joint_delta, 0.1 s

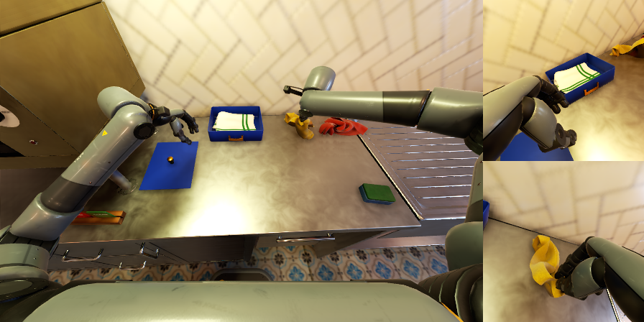R joints 86 65 -95 95 59 -64 88, 695 -261 1043, -2 0 -100, 89 -46 -1, 0, tips 17 42 123, 24 55 126, 6 46 122, -14 43 56. L joints 19 53 -13 127 55 -75 47, 549 178 1077, -4 -36 -93, -99 12 0, 41, tips 17 -21 123, 26 -78 125, 6 -78 124, -13 -40 66. Torso joints 716. Base. Head 0 52. Camera 126 0 1465, 62 0 -78, 0 -100 0

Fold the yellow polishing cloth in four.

R534527530534543469445500t505528486i498480492m500491494r500500500 L485495514502507511501504t500504501i500501500m500501500r500500500 B500500500
